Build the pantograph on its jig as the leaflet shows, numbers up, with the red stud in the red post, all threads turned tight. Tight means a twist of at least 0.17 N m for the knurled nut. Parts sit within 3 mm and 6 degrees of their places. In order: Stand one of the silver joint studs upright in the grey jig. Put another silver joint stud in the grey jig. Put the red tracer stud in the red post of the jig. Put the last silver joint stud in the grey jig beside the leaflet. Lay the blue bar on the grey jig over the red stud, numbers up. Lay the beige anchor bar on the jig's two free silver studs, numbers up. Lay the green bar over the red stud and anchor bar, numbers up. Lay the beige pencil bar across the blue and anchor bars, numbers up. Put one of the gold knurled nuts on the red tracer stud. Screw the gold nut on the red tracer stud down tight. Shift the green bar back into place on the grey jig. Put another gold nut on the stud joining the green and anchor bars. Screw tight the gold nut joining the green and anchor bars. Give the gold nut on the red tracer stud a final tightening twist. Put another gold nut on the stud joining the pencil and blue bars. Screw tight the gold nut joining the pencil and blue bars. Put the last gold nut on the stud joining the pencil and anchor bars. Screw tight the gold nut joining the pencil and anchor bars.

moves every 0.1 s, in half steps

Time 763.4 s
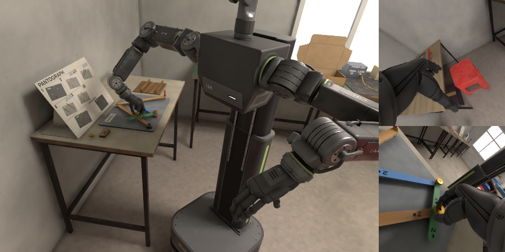C532 R440662540500600500599500510018t513523604i520553605m505554605r492535548l482535544e458565562 L542606341500600500598500519081t513510603i518411604m503410605r489410602l476412586e633574371

hold
R499502503
hold
R498498501
R499498498
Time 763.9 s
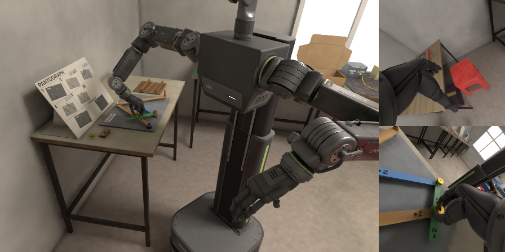C532 R440663540500600500599500510018t512523604i520554605m505554606r492535548l482535544e458566561 L542606341500600500598500519081t513510603i518411604m503410605r489410602l476412586e633574371

R499500498
R501500497
hold
R504498498
R504498500i500497500m499494498
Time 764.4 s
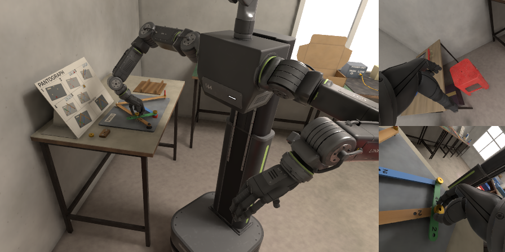C532 R439663539500600500599500510018t512523604i520554605m505554606r492535548l482535544e458566561 L542606341500600500598500519081t513510603i518411604m503410605r489410602l476412586e633574371

R505498502
R505500504
hold
hold
R500498500
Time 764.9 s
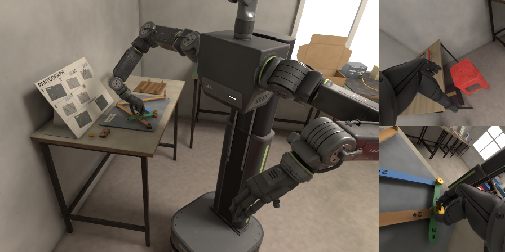C532 R440663540500600500599500510018t513523604i520553606m505554606r492535548l482535544e458565562 L542606341500600500598500519081t513510603i518411604m503410605r489410602l476412586e633574371

hold
hold
hold
R501502502
R501502502500502500500
R501504502500514500500
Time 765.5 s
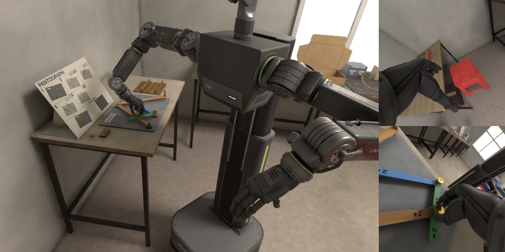C532 R440663540500600500600500509018t513523604i520553606m505554606r492535548l482535544e458566561 L542606341500600500598500519081t513510603i518411604m503410605r489410602l476412586e633574371

R501504502500534500500
R503504501500568500500
R501502502498598501500
R501500502498618501500
R499500503500626500500e530474527
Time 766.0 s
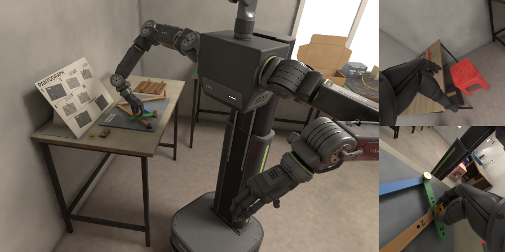C532 R440664540500600500589500455018t512523604i521553606m505554606r492535548l482535544e460564563 L542606341500600500598500519081t513510603i518411604m503410605r489410602l476412586e633574371

R499500503500630500500
R501500502500632500500
R499500503501632502500e550472534
R499500503501632502500
R499500503501632502500
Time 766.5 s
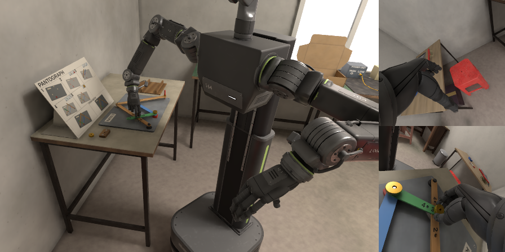C532 R439664540500600501518501402017t512524604i521554606m504554606r492535548l482535544e469558569 L542606341500600500598500519081t513510603i518411604m503410605r489410602l476412586e633574371

R504502503498632501500t502507499i498496499
R504502500498632501500
R504502500498624501500e612522542
R503500501498590501500
R502500499496552502500
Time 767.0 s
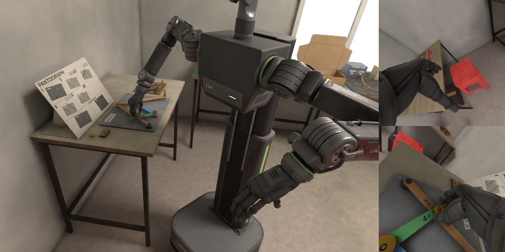C532 R440664540501600501441501419018t513524605i520554606m504554606r492535548l482535544e489559578 L543606341500600500598500519081t513510603i518411604m503410605r489410602l476412586e633574371

hold
hold
hold
hold
R500500500500498500500t501507499m501495498
R500500500500494500500t500503499i500498499m500498499
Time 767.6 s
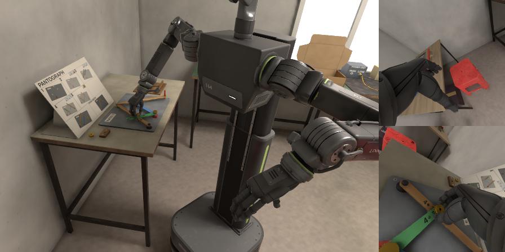C532 R440664540500600500437500422018t512524605i520554606m504554606r492535548l482535544e491560579 L542606341500600500598500519081t513510603i518411604m503410605r489410602l476412586e633574371

R500498500500486500500t500500499i500501500m499500500
R500490500500468500500t500499500m499501500
R500480500500444500500t500498500i500502500m500502500e497506499
R500476500500414500500t500498500i500502500m500502500e485514497
R501480502500394500500t500497500i500504500m500503500e468518492
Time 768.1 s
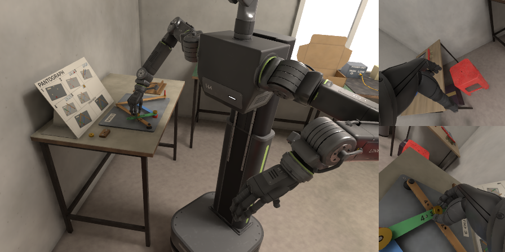C532 R440662539500600500455500411022t512521605i520555606m504556606r492535548l482535544e490561579 L542606341500600500598500519081t513510603i518411604m503410605r489410602l476412586e633575371

R500486504500414500500t500497500i500504500m500504500
Rt500499500m501503500r500500501l500498502
Rr500499505l500499502
Rl501498503
Rl501498503
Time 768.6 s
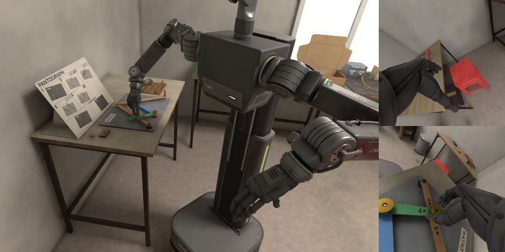C532 R440660540500600500498500400028t512519604i520560606m505560606r492534552l482533546e486563578 L542606341500600500598500519081t513510603i518411604m503410605r489410602l476412586e633574371

R502500499r500500503
Rl500500501
Rl500500501
R501500497r500500501
Rl500500501
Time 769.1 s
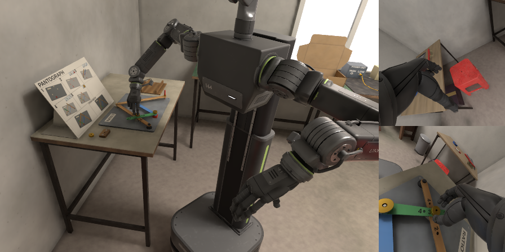C532 R440660540500600500498500400028t512519604i520560606m505560606r492534555l482532549e486563578 L542606341500600500598500519081t513510603i518411604m503410605r489410602l476412586e633574371

hold
Rl500501501
hold
hold
R500500500500454500500t500505500i500494500m501494500
R500500500500408500500
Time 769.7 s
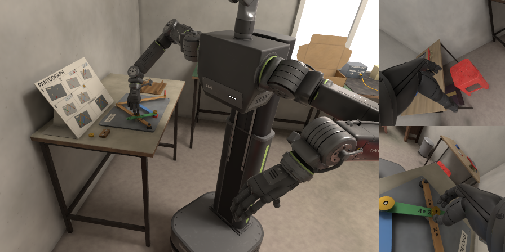C532 R440660539500600500510500400023t512521604i520557606m505557606r492534555l482533550e485563577 L543606341500600500598500519081t513510603i518411604m503410605r489410602l476412586e633574371

R500500500500372500500t500505500i500493499m500494499
R498500501502360499500t500504500m500496499
R498498501502356499500t500501499
R499500503502354499500t501505499i499497500m500496499r500500499l500500499
R501504502502354499500t501500500i500501500m500501500r500499500l501500500
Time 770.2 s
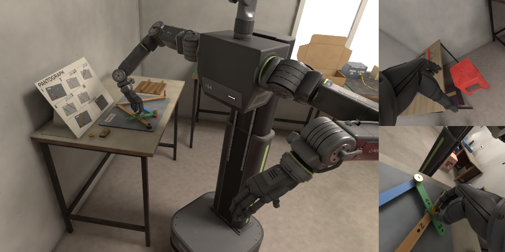C532 R440660539499600499583500444013t513526604i520552605m505551605r492534555l482533550e469566569 L542606341500600500598500519081t513510603i518411604m503410605r489410602l476412586e633574371

R500508500502368499500t500504500i500499500m500499500l500500499
R500510500502448499500t500499501i500501501m500501501l500500501
R500510500502540499500t500501500i500499500m500499500
R501508502502610499500t500499500i500500501m500501501
R499508503500642500500i500501500
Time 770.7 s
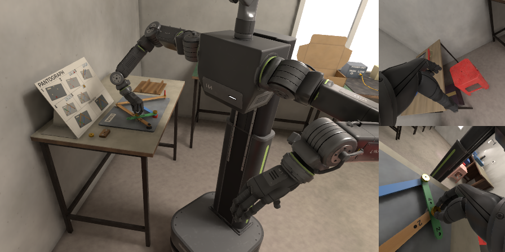C532 R440661539500600500593500465010t513527604i520550605m505550604r492533555l482533550e464566566 L543606340500600500598500519081t513510603i518411604m503410605r489410602l476412586e633574371

R499508503500654500500
R497508504500658500500m500503502e581484549
R500508504500660500500i500502500e598488551
R500506504498660501500t501502500i500499500m500501501l500500499e605486545
R502504504498660501500t501507498i500496499m500499500r500501498l500500498e612492542
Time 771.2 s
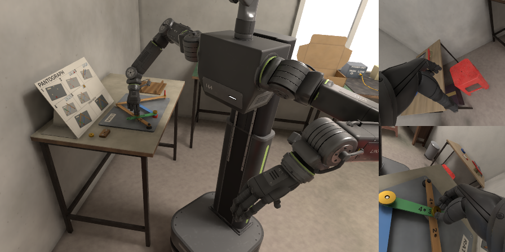C532 R440661539500600501512501401011t511527604i520552605m505549604r492533555l482533550e480562575 L543606341500600500598500519081t513510603i518411604m503410605r489410602l476412586e633574371

R502500504497644499500r500500497l501500498e604492532
R501496502497562499500l501500498
R501492502496466500500r500500498l501500498
R501492502498394501500e455524488
R498494501500360500500r500500498l500500498e414518472
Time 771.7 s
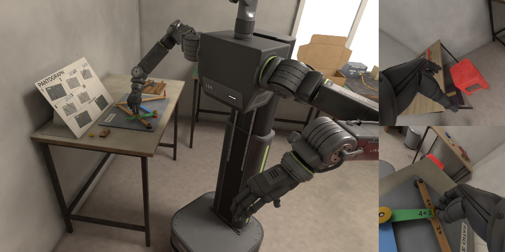C532 R440660539500600500494500400003t513532602i520548604m505549604r492534552l483533547e490564579 L543606341500600500598500519081t513510603i518411604m503410605r489410602l476412586e633574371

R498496501500348500500t500495502i500503501m500503501r499501503l500500503
R498496501499344498500
R498498501501344497500i500503501l500500503e388500445
R500500500501342497500m500501501r500500502
R502504499502342499500
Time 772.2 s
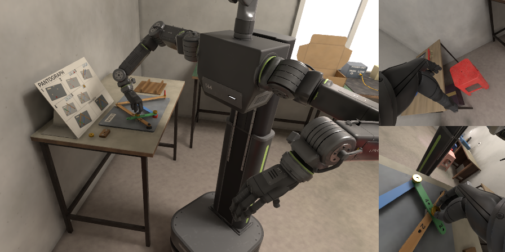C532 R440660540499600500586500449012t512527604i520551605m505552605r491534555l482533550e469565570 L542606341500600500598500519081t513510603i518411604m503410605r489410602l476412586e633574371

R502510499502358499500
R500510500502442499500
R502510499502536499500
R501510502500608500500
R501510502500642500500
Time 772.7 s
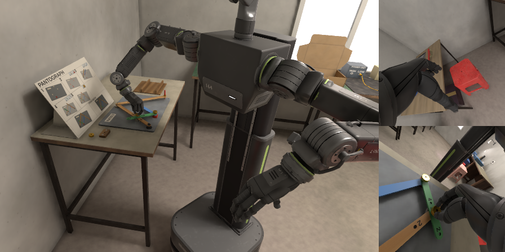C532 R440661539500600500589500455011t512526605i520549605m505550604r492534555l482533550e464566566 L543606340500600500598500519081t513510603i518411604m503410605r489410602l476412586e633574371

R497508504500654500500i500502501e566484546
R499508503500658500500t501501500i501503501m500503502e582486551
R499508503500660500500m500504502
R500508504500660500500i501504501
R501506506500660500500t502501500e612492542
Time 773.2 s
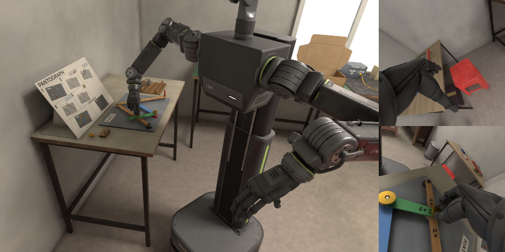C532 R440661539500600501501501400010t511527604i520550605m505550604r492534555l482533550e480562575 L543606341500600500598500519081t513510603i518411604m503410605r489410602l476412586e633574371

R502502504498644501500i500505501m500505503e608498535
R501496502496562502500t503501500i500504501
R502492499496468500500i500501500m501505503
R500494500497394499500i500499500e457530487
R498496501500360500500t499500500i500497499e412520473
